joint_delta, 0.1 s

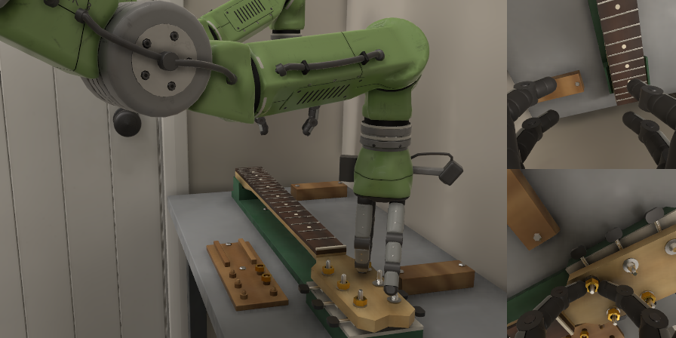R joints -21 -14 63 45 142 116 -80, 473 -49 922, 0 0 -100, -46 -89 0, 126, tips 18 -104 128, 18 103 128, -18 13 145, -18 -12 145. L joints 28 3 45 65 119 149 76, 482 412 1014, 0 0 -100, -97 26 0, 66, tips 19 41 146, 18 -41 146, -18 -41 146, -18 41 146. Torso joints 848. Base. Camera 159 -706 1222, 22 94 -24, 97 -23 0

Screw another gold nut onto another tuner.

R506491471551489520773500t500500500i500500501m500496499r500504499 L500500500500500500500501t500500500i500499500m500499500r500501500 B500500500
